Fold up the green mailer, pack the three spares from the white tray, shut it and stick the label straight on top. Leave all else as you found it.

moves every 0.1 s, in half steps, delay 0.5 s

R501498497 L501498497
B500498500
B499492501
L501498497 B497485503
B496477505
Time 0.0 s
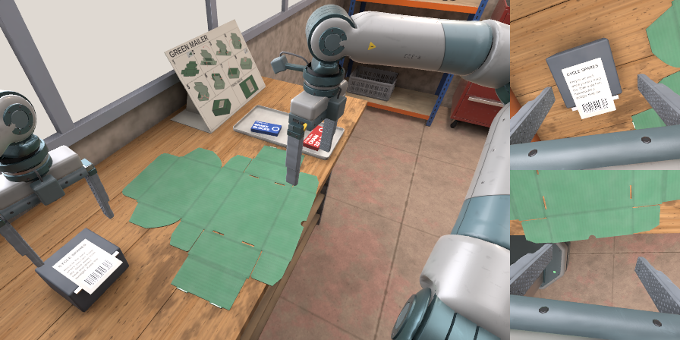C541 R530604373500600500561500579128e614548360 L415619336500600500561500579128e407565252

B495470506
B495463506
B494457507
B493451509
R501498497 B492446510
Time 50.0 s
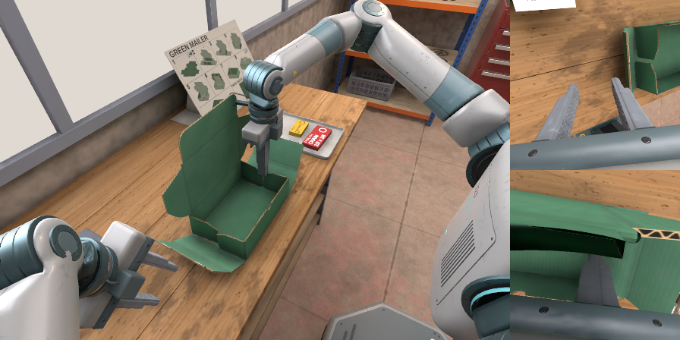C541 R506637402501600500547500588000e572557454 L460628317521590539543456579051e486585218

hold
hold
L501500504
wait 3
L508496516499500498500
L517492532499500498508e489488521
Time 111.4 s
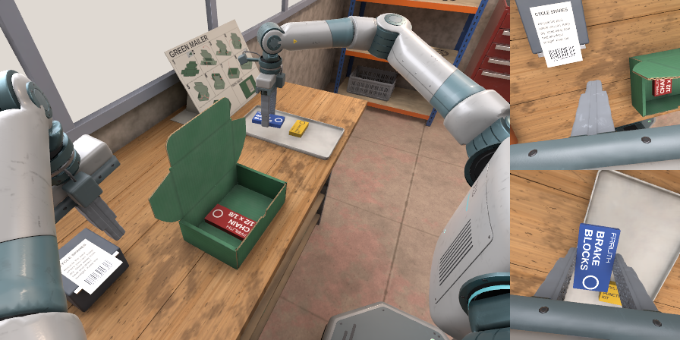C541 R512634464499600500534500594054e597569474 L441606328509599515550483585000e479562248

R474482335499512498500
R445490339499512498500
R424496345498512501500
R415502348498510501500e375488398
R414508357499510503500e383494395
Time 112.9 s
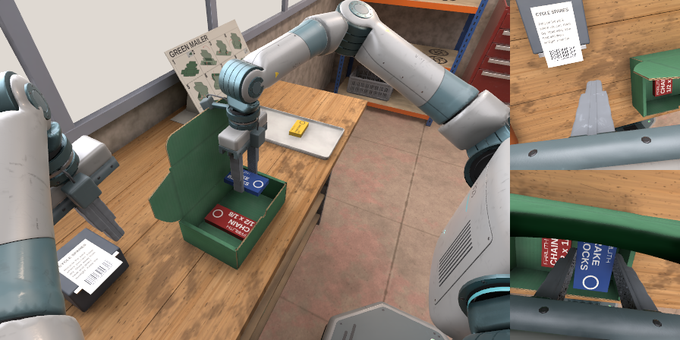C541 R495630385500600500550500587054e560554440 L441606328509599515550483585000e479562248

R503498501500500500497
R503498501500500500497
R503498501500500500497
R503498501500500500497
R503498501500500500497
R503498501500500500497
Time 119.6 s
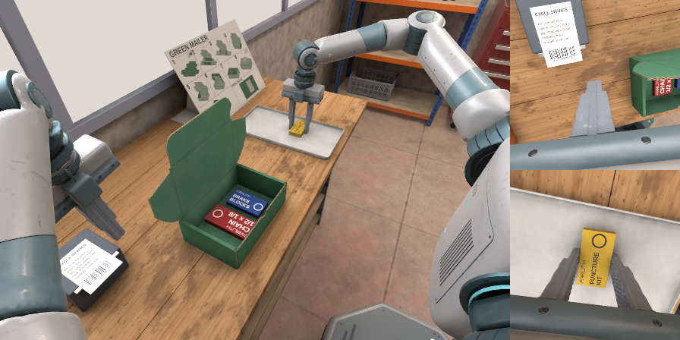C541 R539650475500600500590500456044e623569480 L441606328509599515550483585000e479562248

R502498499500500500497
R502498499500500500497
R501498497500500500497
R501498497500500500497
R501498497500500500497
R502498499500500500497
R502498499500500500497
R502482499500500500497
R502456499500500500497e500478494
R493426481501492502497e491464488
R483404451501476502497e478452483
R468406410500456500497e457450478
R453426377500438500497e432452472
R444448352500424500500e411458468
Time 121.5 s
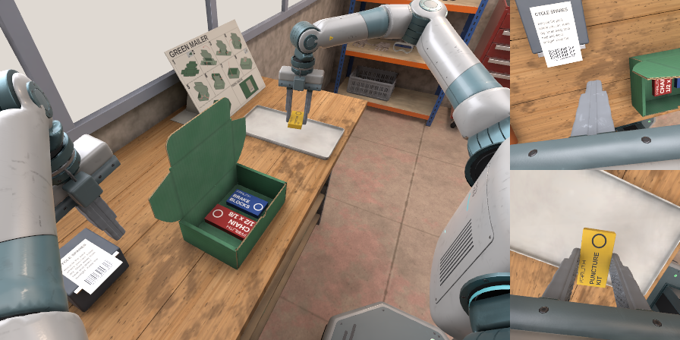C541 R532632458500600500599500485044e616558476 L441606328509599515550483585000e479562248

R421486342497420499500e368486424
R413492345498420501500e365494414
R409498346498424501500e364504406
R408504347499426503500e368514400
R418512364499440503500e383520405
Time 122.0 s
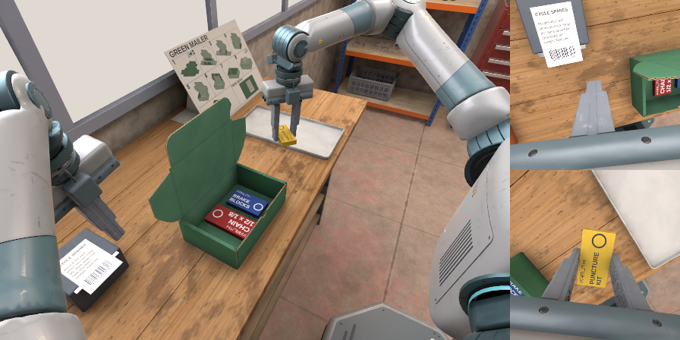C541 R520627428500600501593500537044e598553468 L441606328509599515550483585000e479562248

R438522393499462503500e411522423
R461522431
R482516464
R493506488501498502497
R499500498500498500497
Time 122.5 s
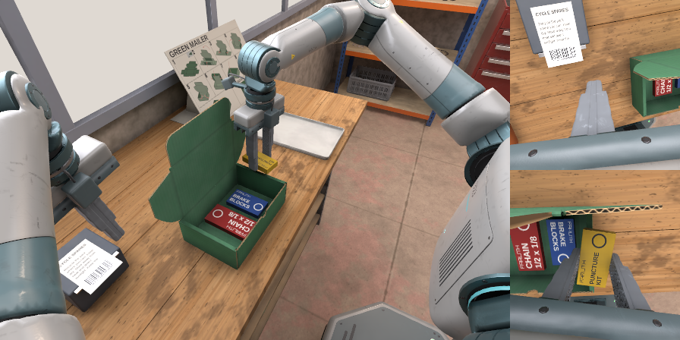C541 R501627394501600500557499582044e567552447 L441606328509599515550483585000e479562248

R502498499500500500497
R502498499500500500497
R503498501500500500497
R503498501500500500497
R504498500498500501497
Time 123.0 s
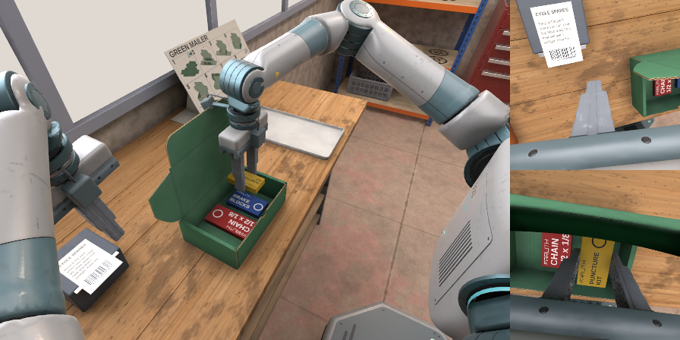C541 R495630385500600500550500586044e560554440 L441606328509599515550483585000e479562248

R504498500499500503497
hold
R503498501500500500500
hold
R503498501500500500497
R503498501500500500497
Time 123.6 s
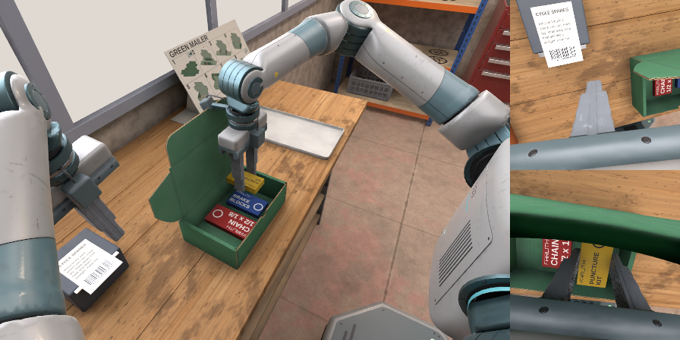C541 R495630385500600500550500586044e559554440 L441606328509599515550483585000e479562248

R503498501500500500497
hold
R503498501500500500497
R504498500500500500497
R504498500500500500497
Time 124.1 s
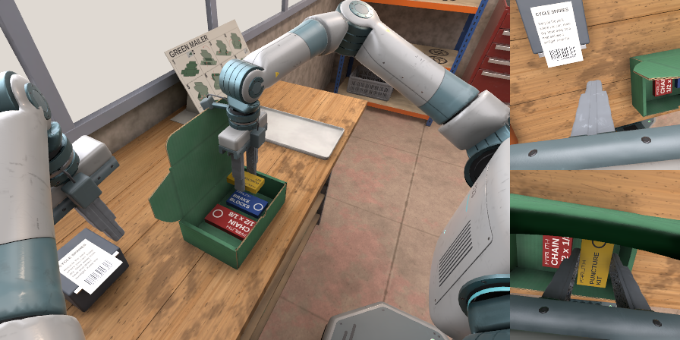C541 R495630385500600500550500586044e560554440 L441606328509599515550483585000e479562248

R504498500500500500497
R503498501500500500497
R503498501501500502497
R503500501501500502497
R503512501500500500497
R503530503500500500500
R501550504
R501564502
R503566501
R503558501
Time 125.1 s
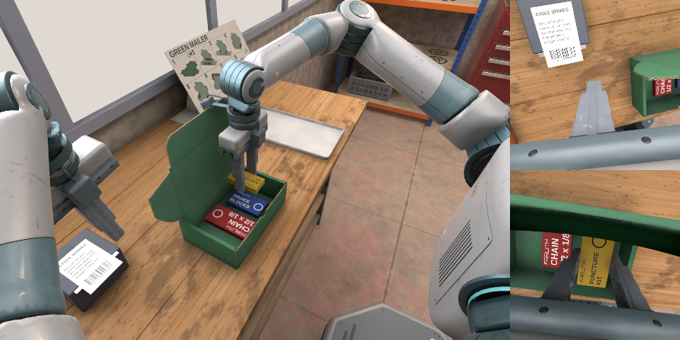C541 R495630385500600500550500586044e560554440 L441606328509599515550483585000e479562248

R504540500
R503524501501500502510
R503512501500500500509
R502504499
hold
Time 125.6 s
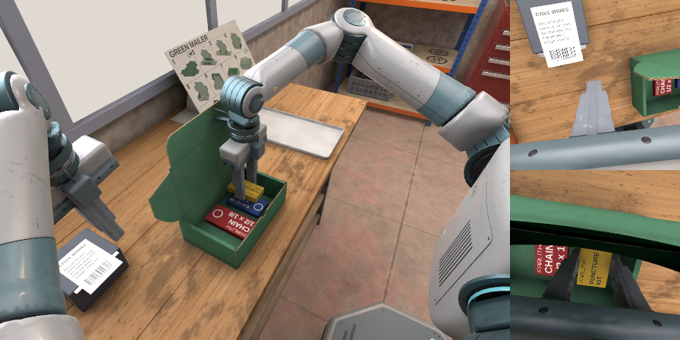C541 R495639386500600500550500586044e558559442 L441606328509599515550483585000e479562248

hold
hold
R508466499e507476497
R511430496
R511386494
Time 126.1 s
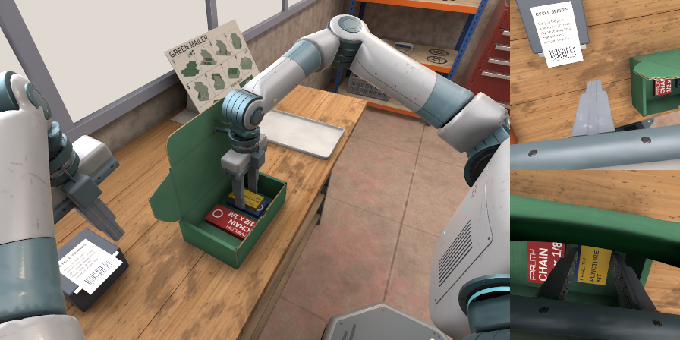C541 R495645386500600500550500586053e557562442 L441606328509599515550483585000e479562248

R505358492501502502495
R492340490
R481334490498500501487e509428456
R474332488
R470330490500500500487
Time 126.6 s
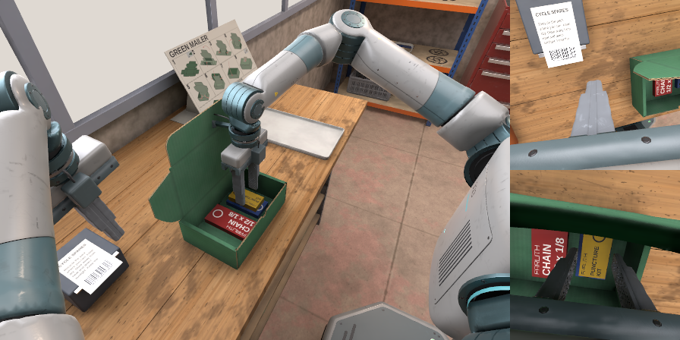C541 R496637385500600500550500586053e559557441 L441606328509599515550483585000e479562248

R470330490
R467334493500500500487
R451354501
R432382513500500500492
R428426523
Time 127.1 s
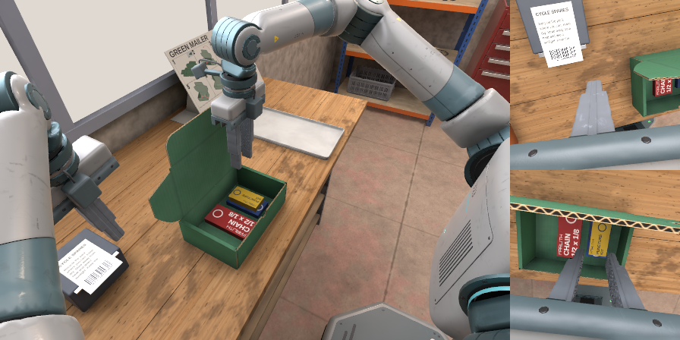C541 R492607383499600500551501586023e561545436 L441606328509599515550483585000e479562248

R433468527
R455494523
R478502515
hold
hold
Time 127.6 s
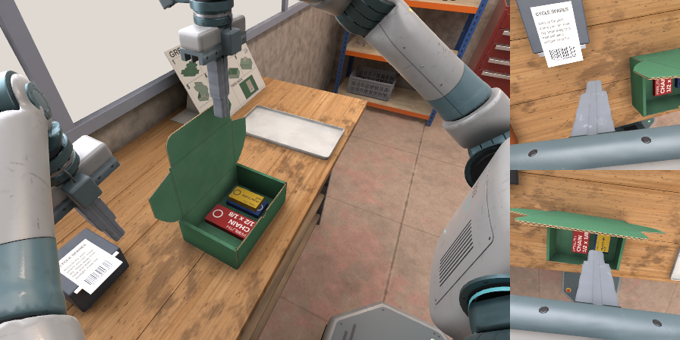C541 R482578383500600499551501586000e558535420 L441606328508599515550483585000e479562248

hold
hold
R501508502
R503518501
R503522501e498508505
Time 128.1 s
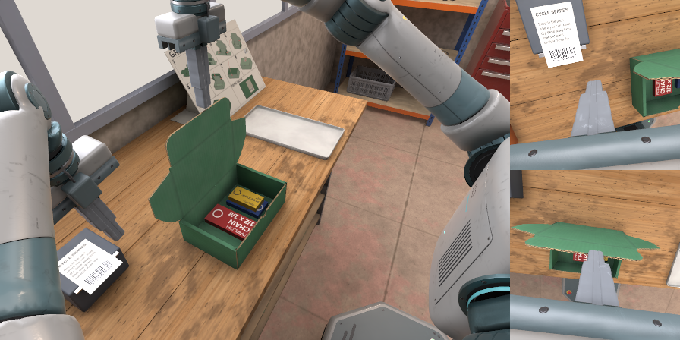C541 R475576386500600499551501586000e552537410 L441606328509599515550483585000e479562248

R504520500
R515514494
R528514485
R546524476
R559538469
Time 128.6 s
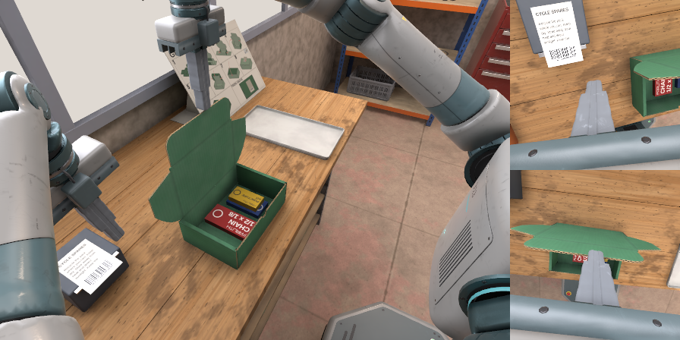C541 R475577386500600500551500586000e552538411 L441606328509599515550483585000e479562248

R562558466
R555578470
R539602479
R520614490e497538542
R503596501e490536530
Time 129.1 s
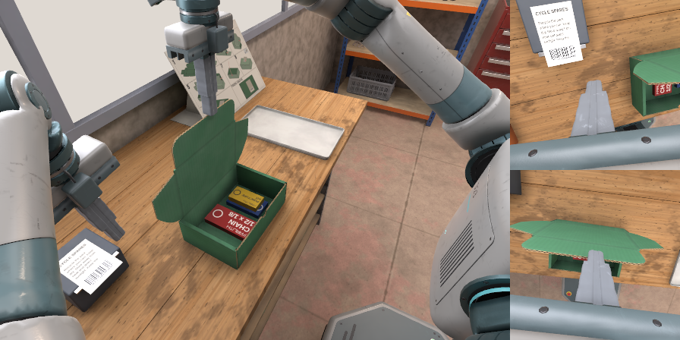C541 R479579384499600500551501586000e554536415 L442606328508599515550483585000e479562248

R492580507
R485564512
R483548513
R494520507
R507492497
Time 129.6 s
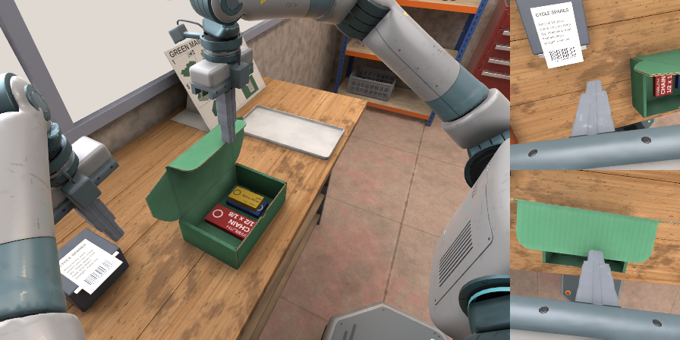C541 R487594379500600500551500586000e558539424 L441607328509599515550483585000e479562249

R522462490
R527440486
R524426489
R517422494
R511428496e509470477
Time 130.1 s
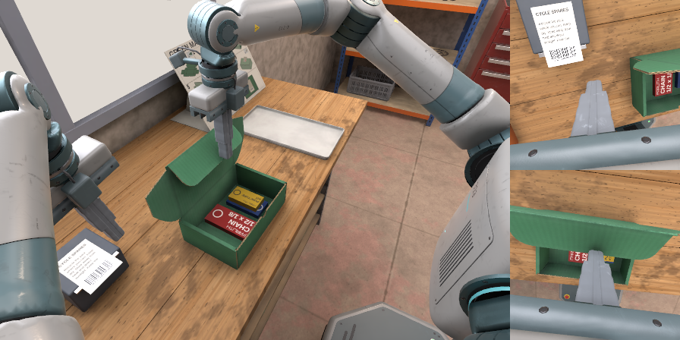C541 R485604380500600500551500586000e556544427 L441606328509599515550483585000e479562248

R511442496e507474478
R509462496
hold
R504492500
hold
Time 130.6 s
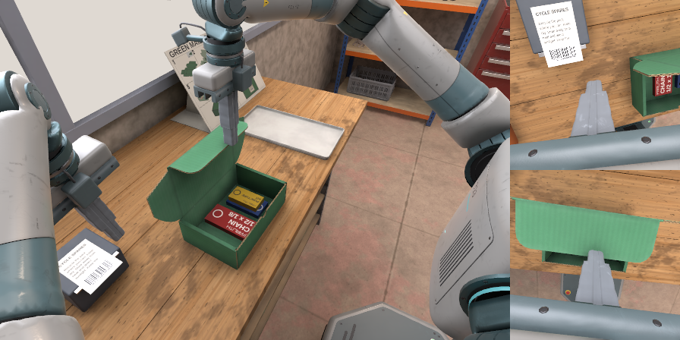C541 R488592378500600500551500586000e558539426 L441606328509599515550483585000e479562248

hold
R514498527499498503510 L505498502500500500510
R524500553497498503515 L507500506500500500516
R538502588493500505500 L509500512
R547504613491500504510 L508502516500500500510
R552504626489500504500e573526607 L508502516
